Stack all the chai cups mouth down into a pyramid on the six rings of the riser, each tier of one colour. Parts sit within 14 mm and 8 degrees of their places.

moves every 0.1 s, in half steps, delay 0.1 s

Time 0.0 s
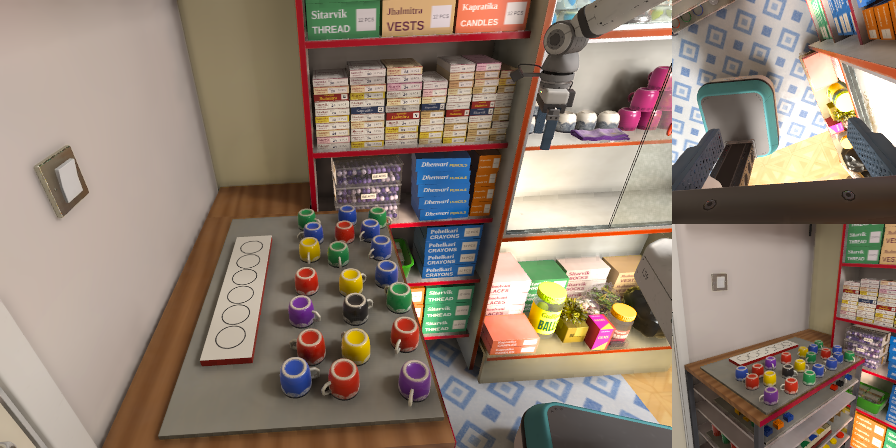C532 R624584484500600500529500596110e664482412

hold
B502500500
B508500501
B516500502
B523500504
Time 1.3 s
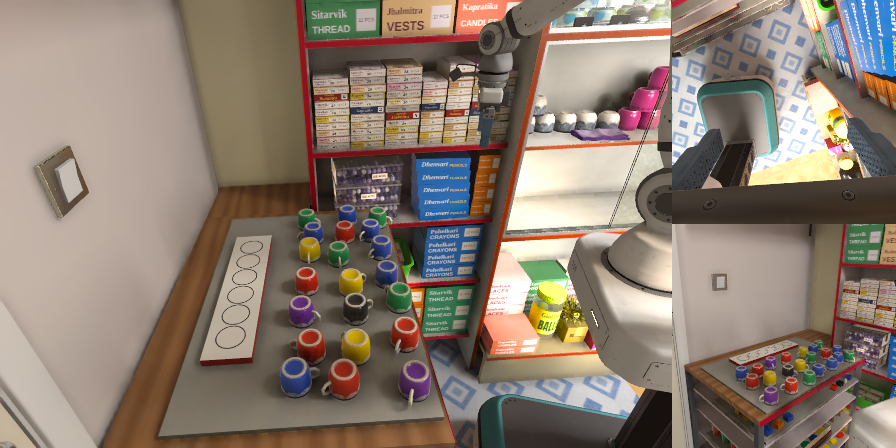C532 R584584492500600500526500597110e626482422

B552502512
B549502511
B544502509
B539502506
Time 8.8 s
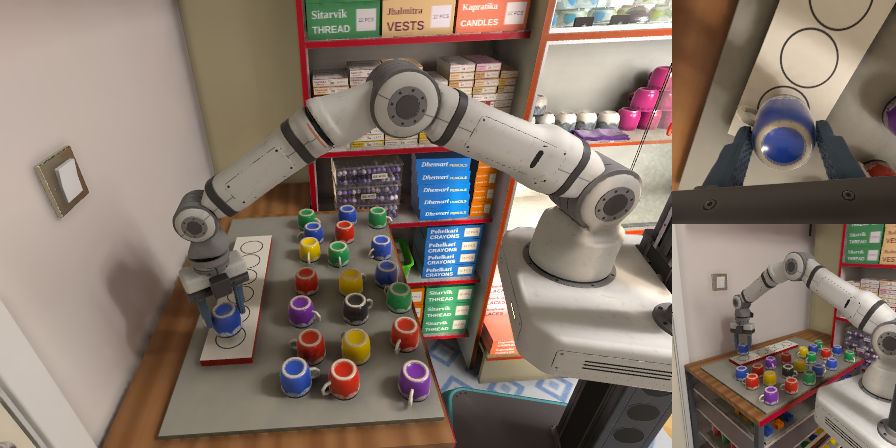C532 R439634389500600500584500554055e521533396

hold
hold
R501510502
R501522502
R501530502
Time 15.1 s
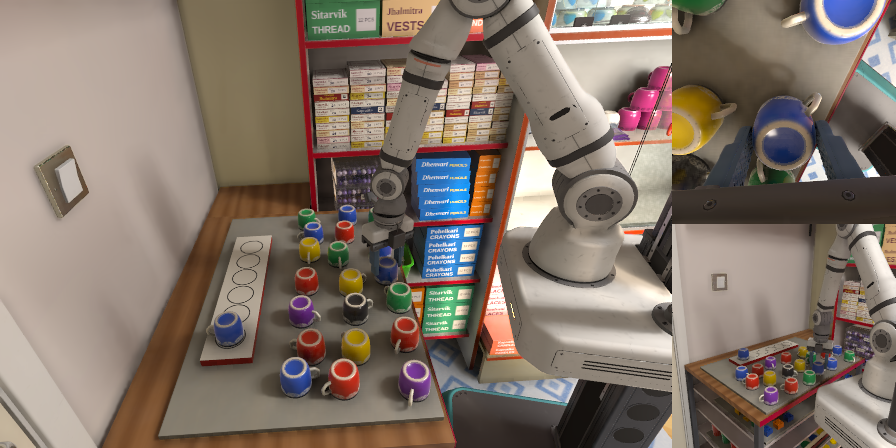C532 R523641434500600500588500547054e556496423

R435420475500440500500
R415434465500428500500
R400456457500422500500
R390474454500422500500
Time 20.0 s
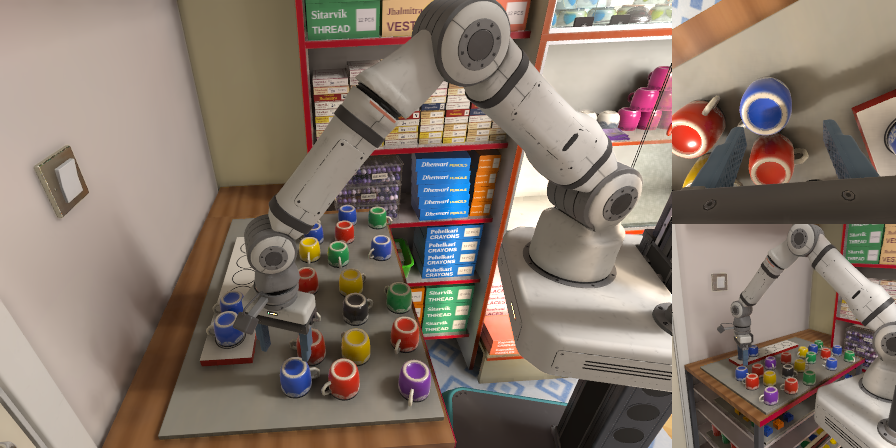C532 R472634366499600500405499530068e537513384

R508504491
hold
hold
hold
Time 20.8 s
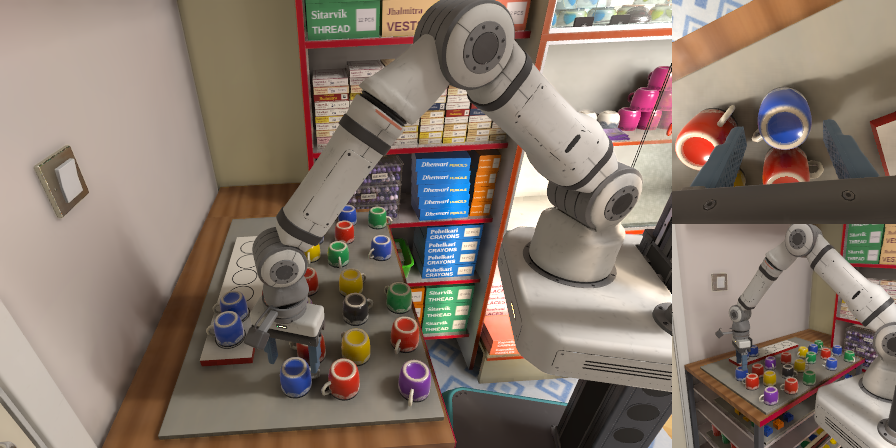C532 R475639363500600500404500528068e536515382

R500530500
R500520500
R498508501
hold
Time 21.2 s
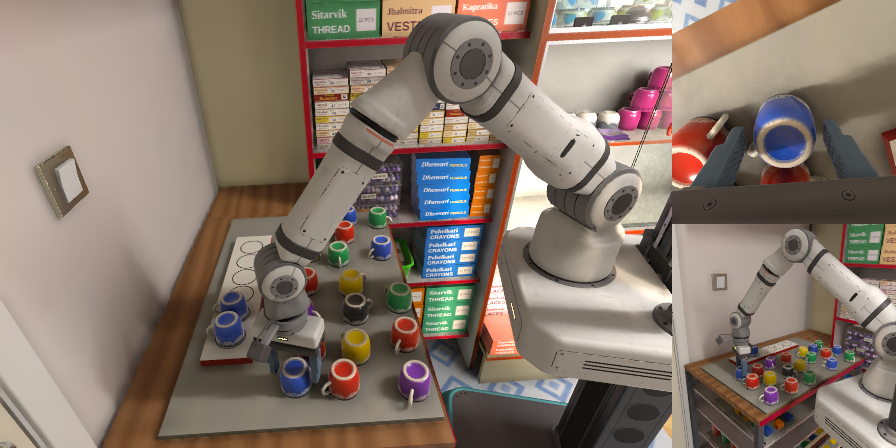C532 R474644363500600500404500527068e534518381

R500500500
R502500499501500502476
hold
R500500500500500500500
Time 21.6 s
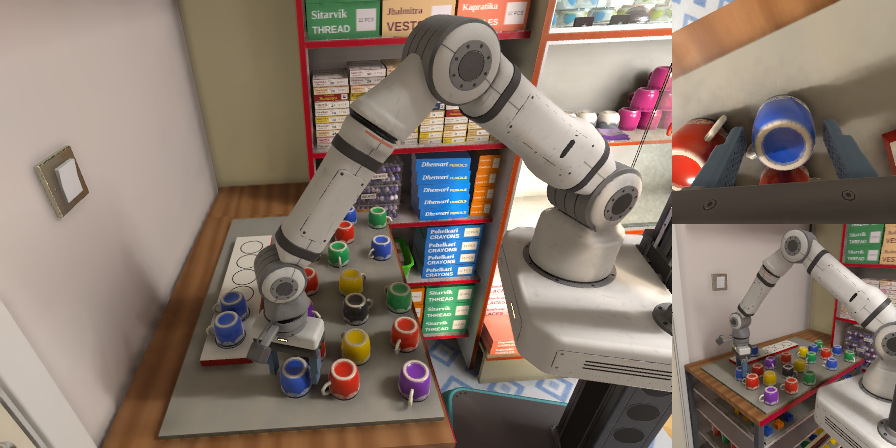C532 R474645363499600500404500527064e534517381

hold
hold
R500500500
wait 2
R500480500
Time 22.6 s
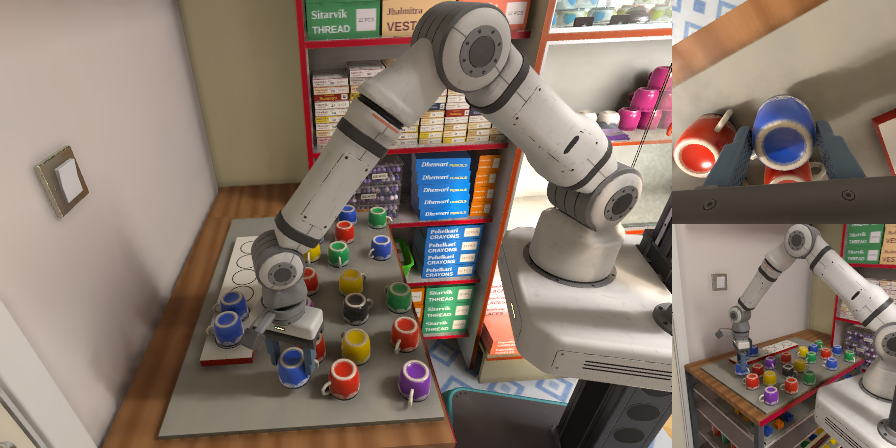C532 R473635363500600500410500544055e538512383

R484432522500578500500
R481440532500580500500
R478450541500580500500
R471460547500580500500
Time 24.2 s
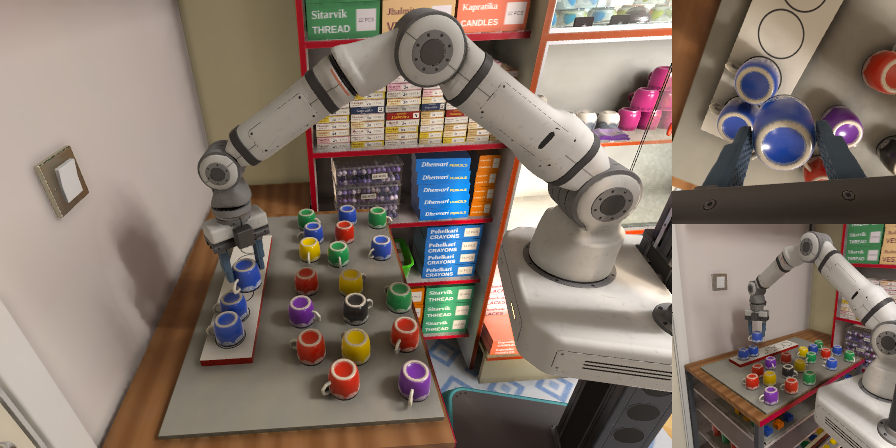C532 R447618405500600500585500552055e531517404

R467520566500580500500
R469528559500580500500
R471534552500580500500
R478540535502578499500
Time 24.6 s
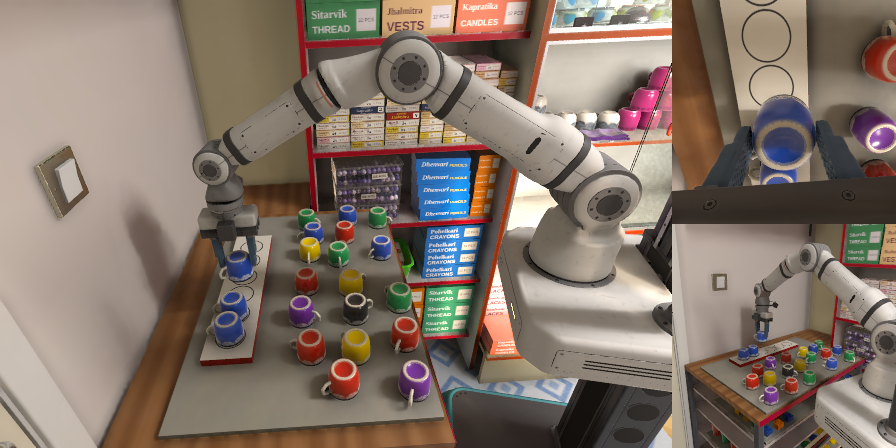C532 R440624419500600500600500492055e524527412

R482544521503576501500
R487544504501560502500
R492538494501540502500
R497524492500520500500
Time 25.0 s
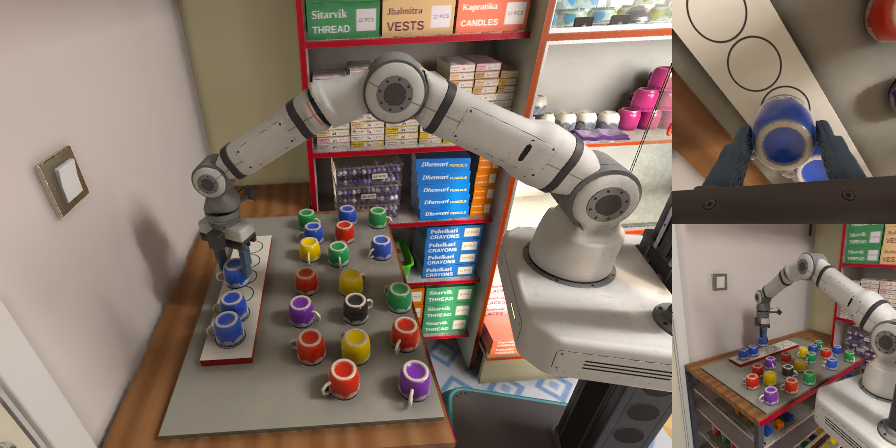C532 R437631421500600500589500454055e521533413

hold
hold
hold
hold
hold
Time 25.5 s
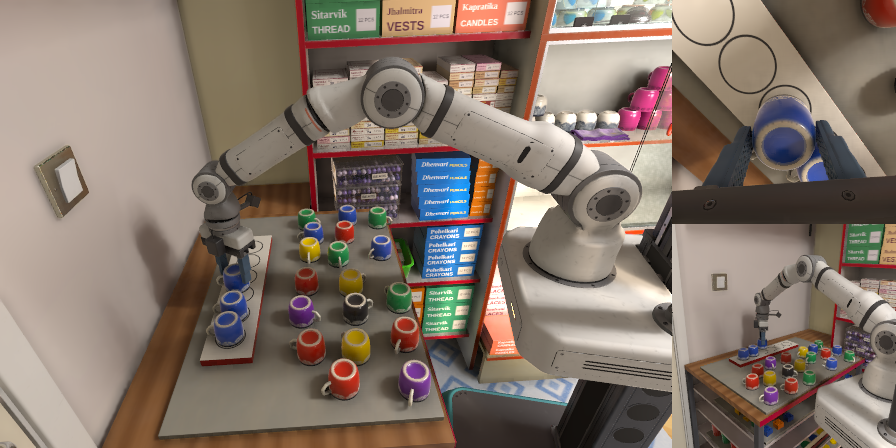C532 R437634421500600500586500449055e520535413

R500510500
R503520501
R503528501
R503526501
R500520500
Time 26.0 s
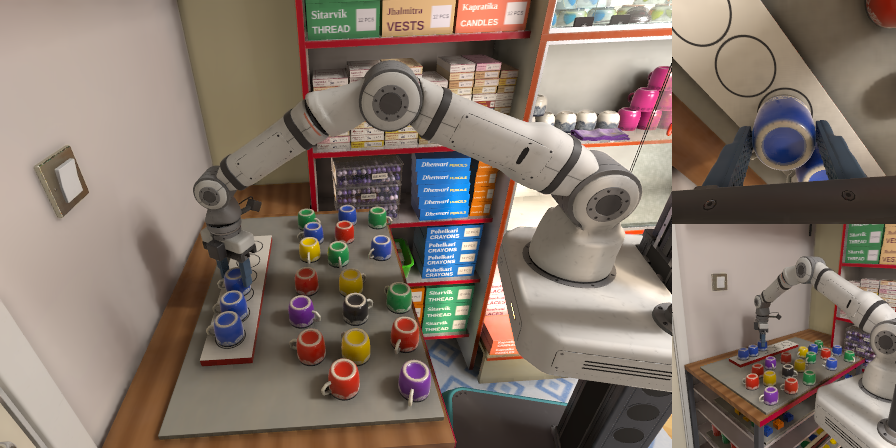C532 R437637421500600500586500449055e519536413

R500514500500500500510
R500506500500500500509
hold
hold
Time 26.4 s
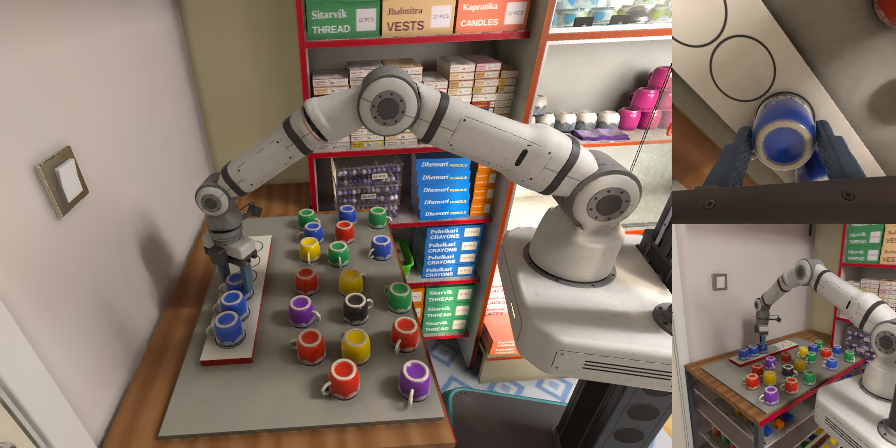C532 R437640421500600500586500449060e519538413

hold
hold
hold
R500478500
R501458504
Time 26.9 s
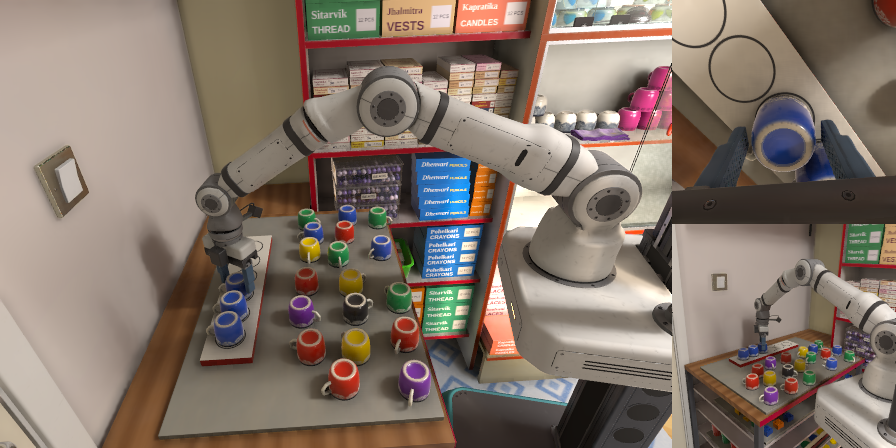C532 R437640421500600500586500449064e519538413

R513444525
R530448551500500500504
R550454576
R567462587
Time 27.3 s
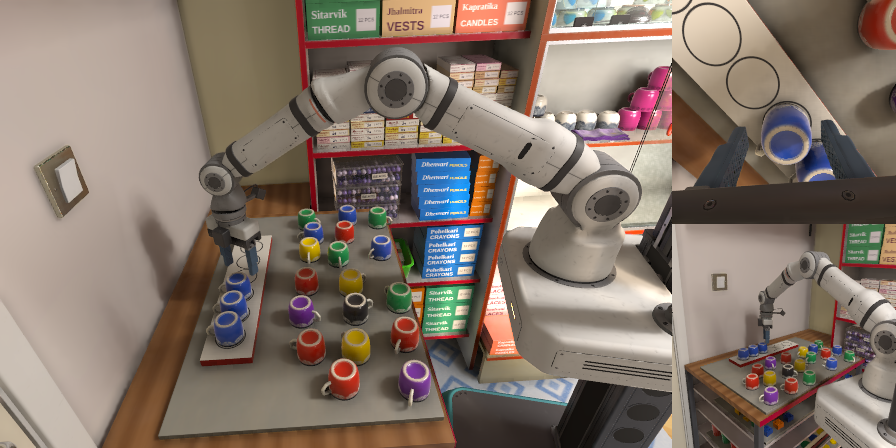C532 R441630427500600500586500450064e522532415

R577474593
R579484594
R580494596
R580498596
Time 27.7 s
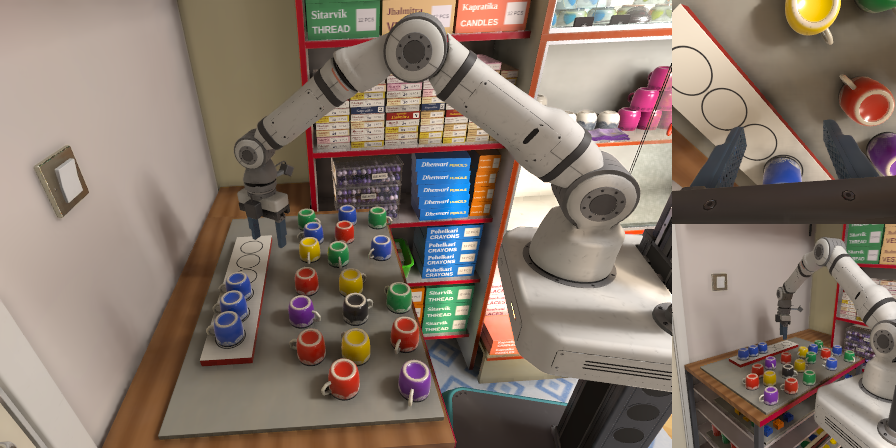C532 R456626446500600500586500450068e531520424

R578502596
R578506596
R576510595
R576512595
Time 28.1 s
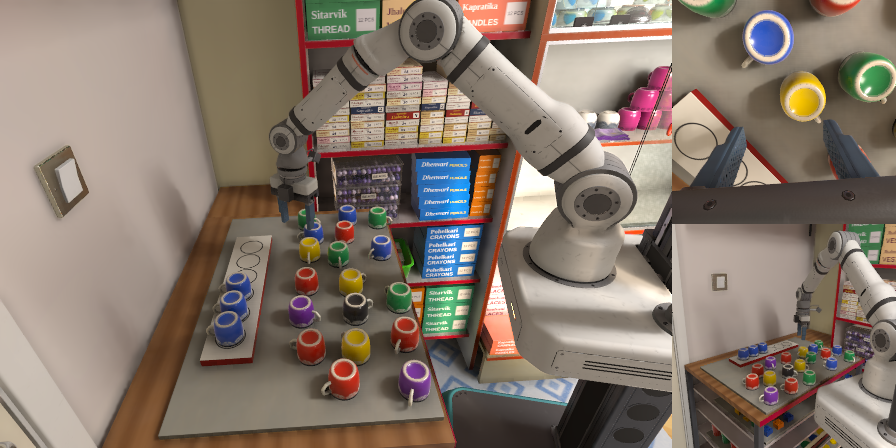C532 R473627467500600500586500450068e541513437

R576514597
R576516597
R574520596
R572522590
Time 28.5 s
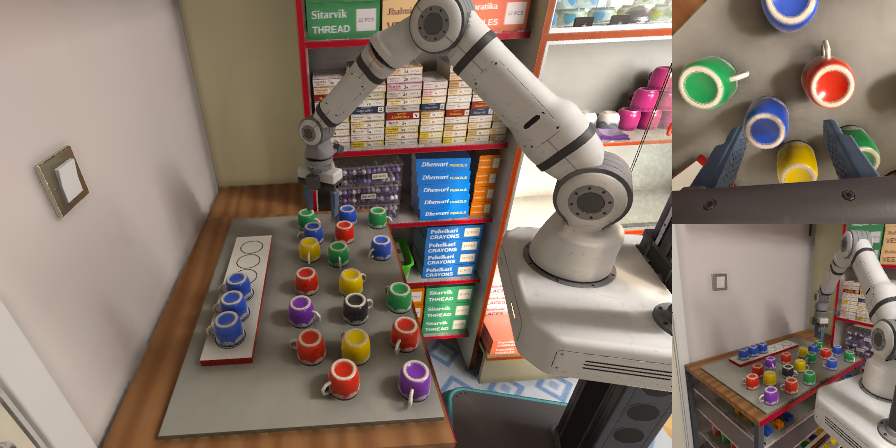C532 R486629484500600500586500450068e546512444

R565524582
R555524572
R544522557
R533516542
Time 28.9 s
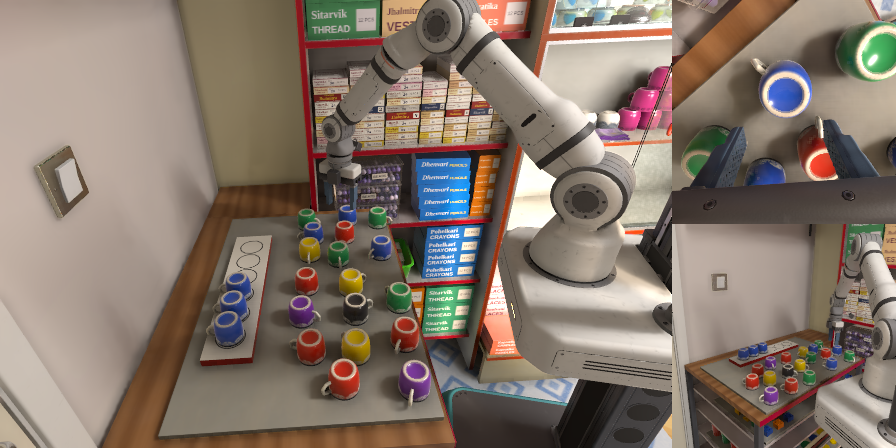C532 R499634500500600500586500450068e551514454

R518508523
hold
hold
hold
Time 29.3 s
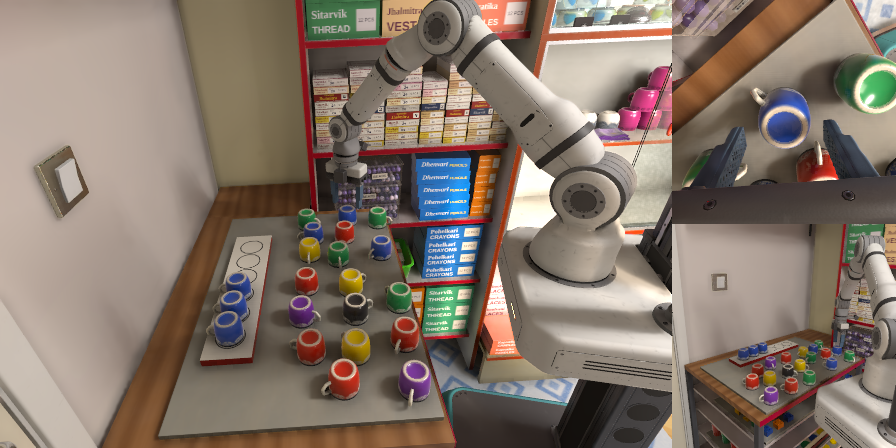C532 R502636504500600500586500450068e553515458

R499510498
R499524498
R501536497500502500500
R502538499
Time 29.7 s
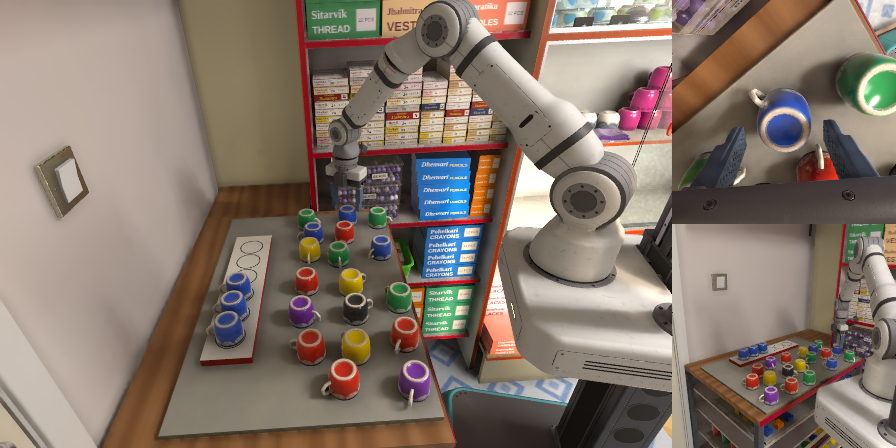C532 R502640504500600500586500449068e551518459

R502530499
R500520500
R498508501
hold
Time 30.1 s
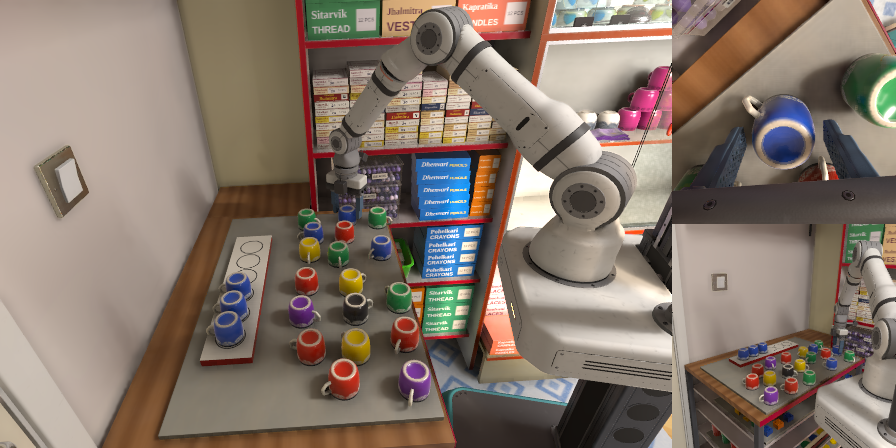C532 R502645504500600500586500449068e550520460

R500500500
R502500499500500500476
hold
hold
hold
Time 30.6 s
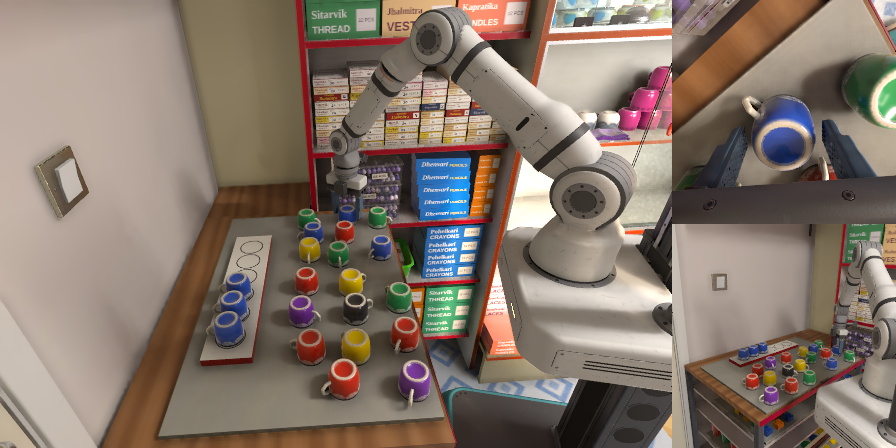C532 R502645504500600500586500449056e550520460

hold
hold
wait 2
R500478500
R495454497500498500500
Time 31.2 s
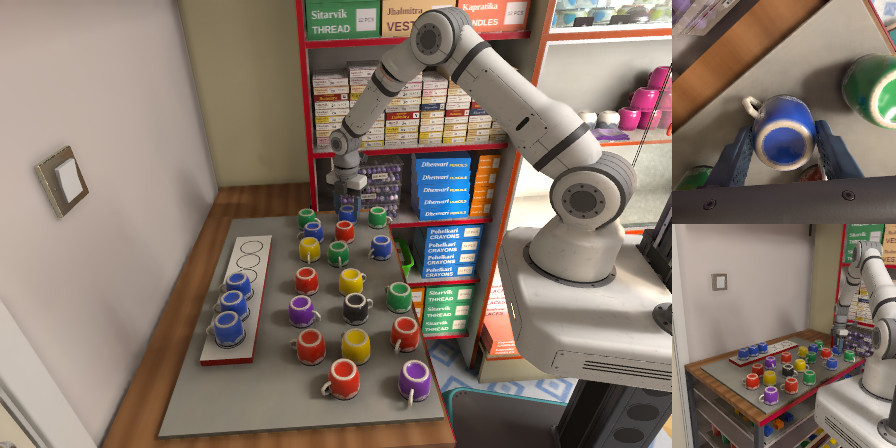C532 R502645504500600500586500449053e550520460

R475432483500490500500
R453428465500482500500
R432432447500472500500
R423440433500464500500
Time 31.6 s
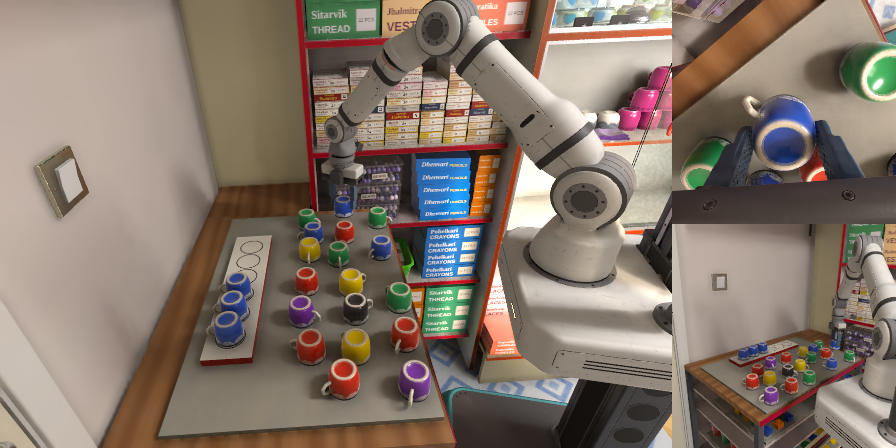C532 R496632500500600500590500456053e550514453

R418454424500456500500
R416470416498452501500
R414484412498448501500
R414494411500446500500
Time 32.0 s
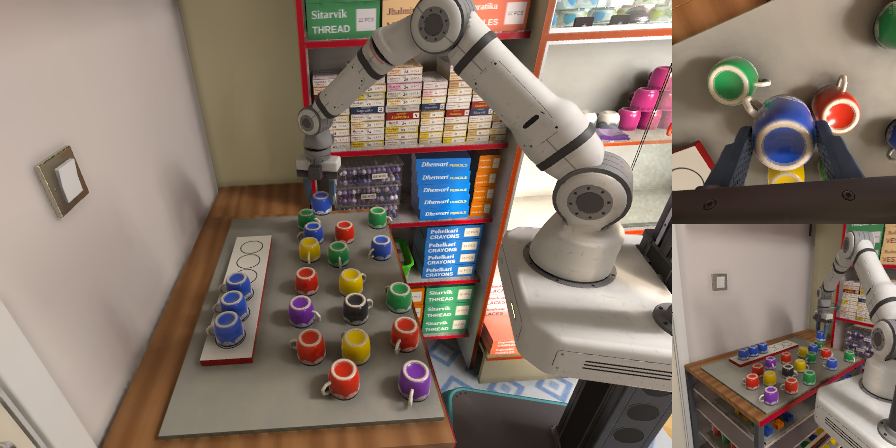C532 R479624484500600500599500485053e544513443

R416502410500444500500
R417506409500444500500
R419512409498444501500
R419516409498444501500
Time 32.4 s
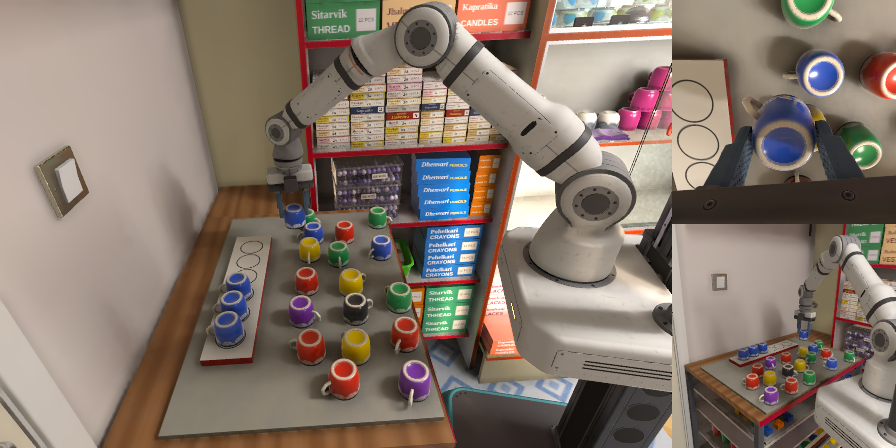C532 R465624468500600500598500519053e537517437

R419522409498446501500
R420526411501450502500
R425528413501454502500
R432528421500460500500
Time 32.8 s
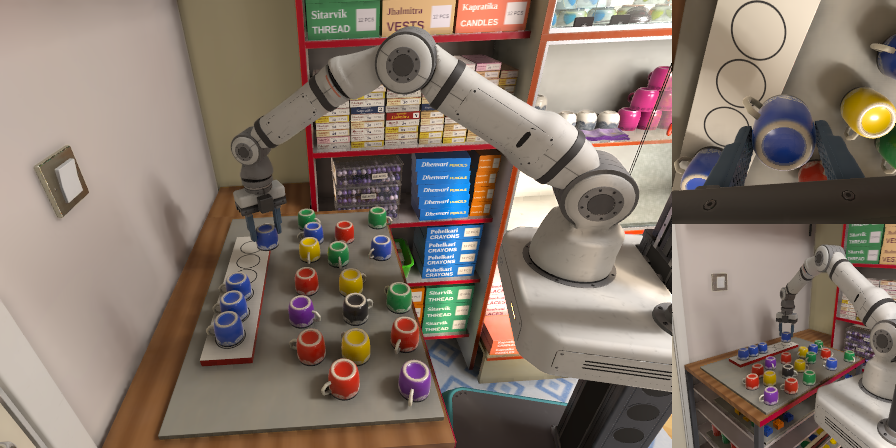C532 R448628450500600500584500554053e527527428

R446524440498468501500
R463518458498474501500
R482508478
R492502490501494502500
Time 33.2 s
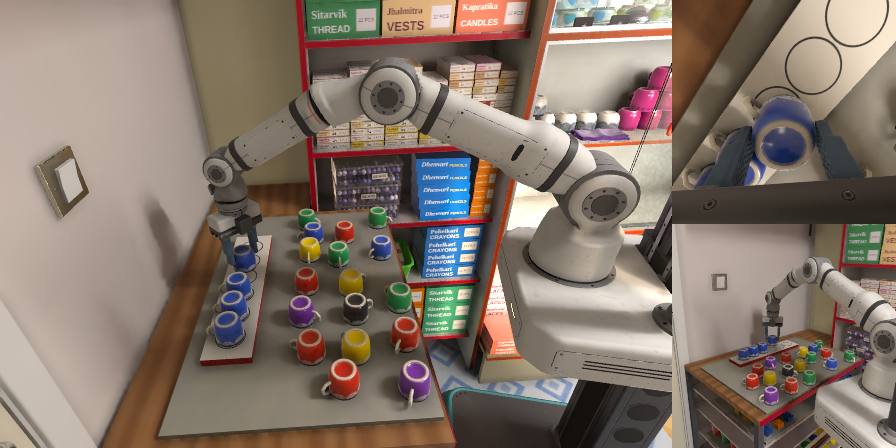C532 R437633437500600500568500573053e520538421

hold
hold
hold
hold
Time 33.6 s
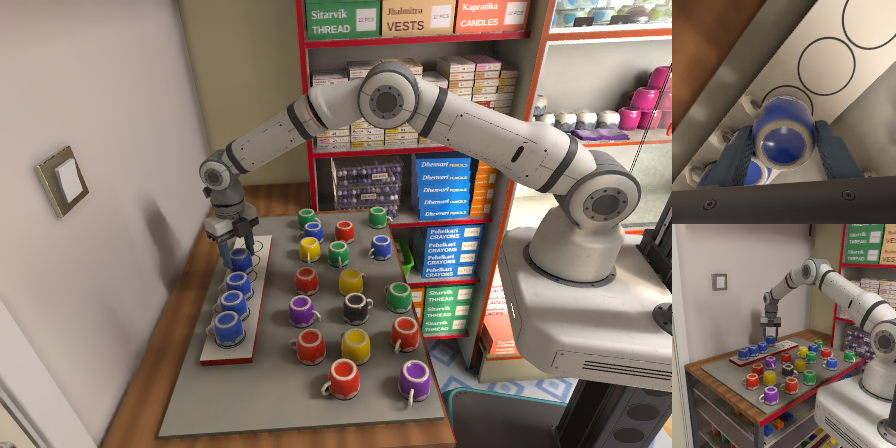C532 R436634436500600500567500574053e520538421

R503510503
R503522503
R503530503
R501526502
R503518501
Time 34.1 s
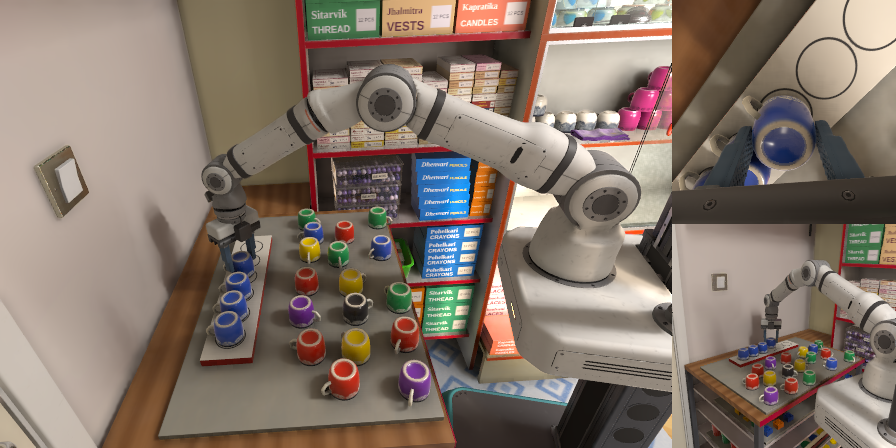C532 R436637437500600500567500574053e519539421

R502512499500500500511
R500506500
hold
hold
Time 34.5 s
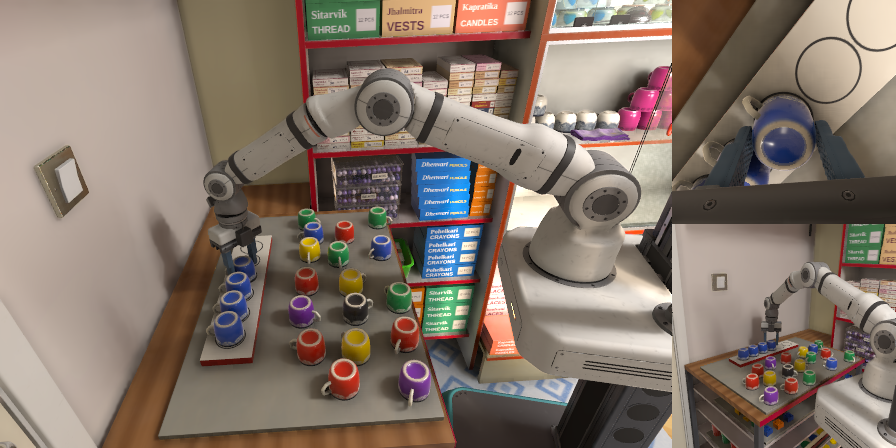C532 R437640437500600500567500574053e519541422

hold
hold
hold
R502498499
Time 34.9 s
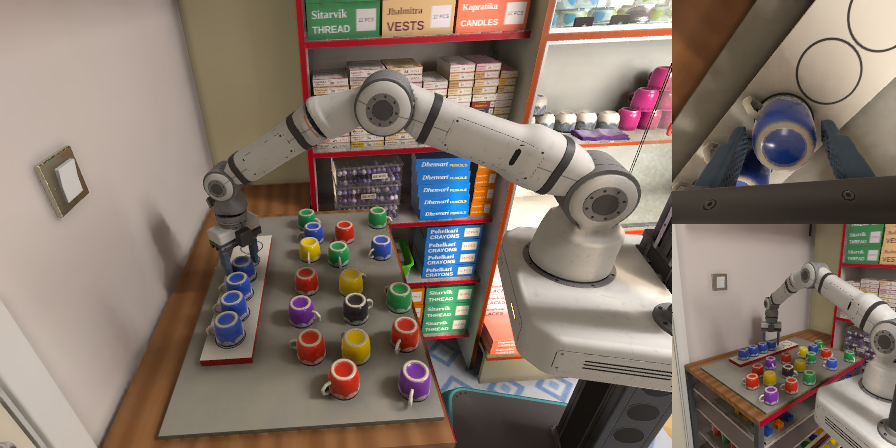C532 R436640437500600500567500574064e518541422

hold
hold
hold
R500480500
R502460499
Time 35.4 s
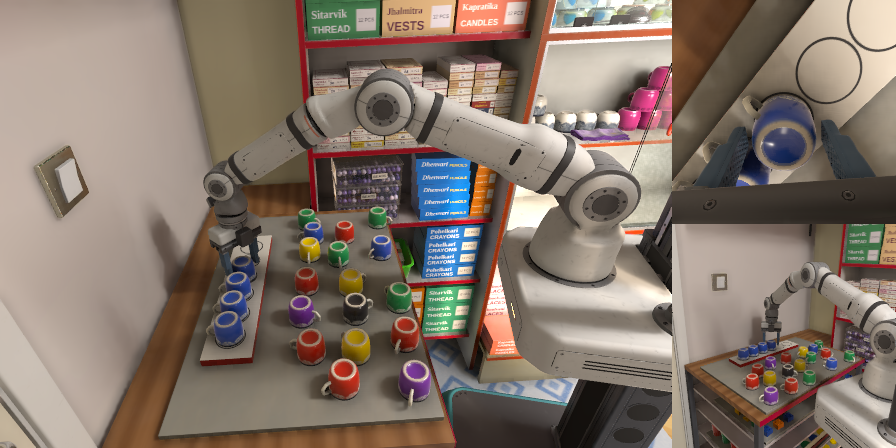C532 R437640437500600500567500574064e519540422

R508444499500496500500
R521446501500492500504
R546452510500486500500
R572462520500482500500
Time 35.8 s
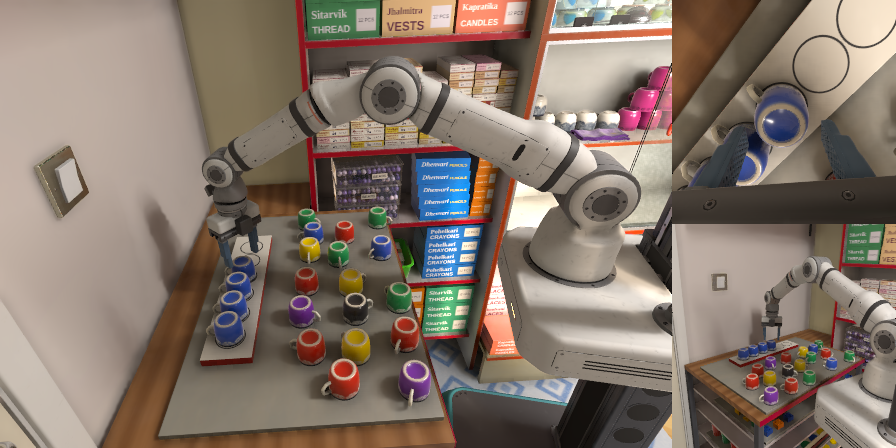C532 R439630437500600500565500576064e523531421

R595472527500480500500
R610482533499478498500
R617492535499478498500
R618500537499476498500
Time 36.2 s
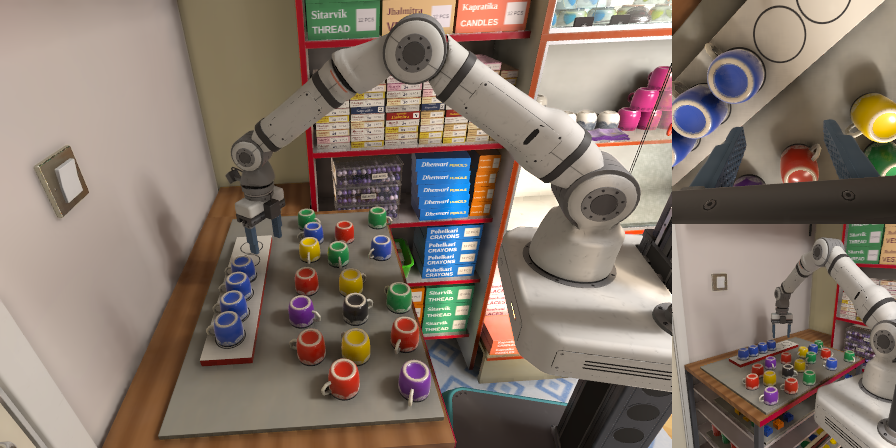C532 R455626441499600500555500584068e532518423

R619504535500476500500
R619508535500478500500
R618510533500478500500
R616512531501478497500
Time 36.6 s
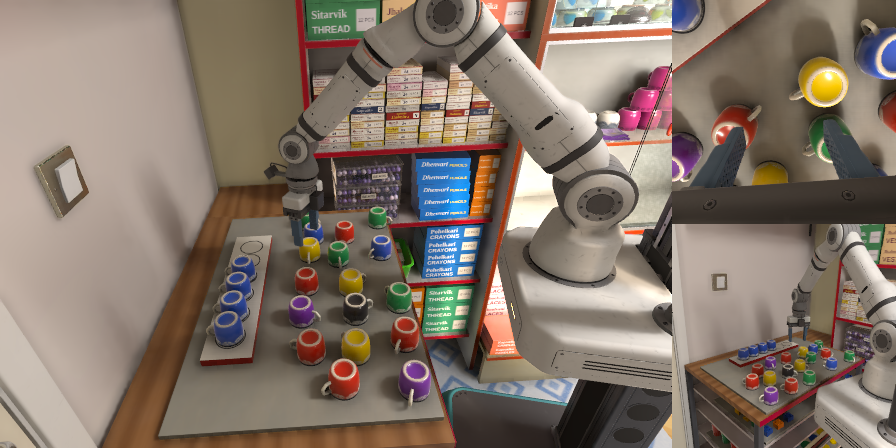C532 R479626449499600500541501591068e545506427

R611512531501478497500
R609514529499478498500
R602516529500480500500
R595520527500480500500
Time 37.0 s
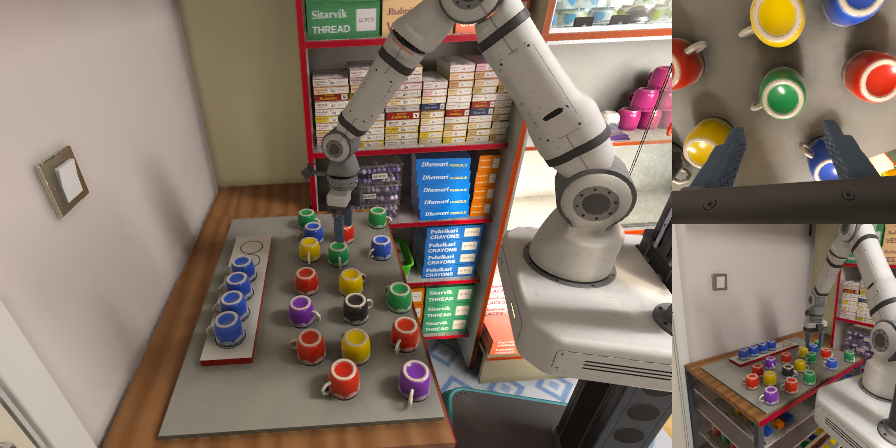C532 R501629455500600500526500597068e555499431

R581522522500482500500
R568522520499486498500
R551522515501490497500
R537520511502492499500
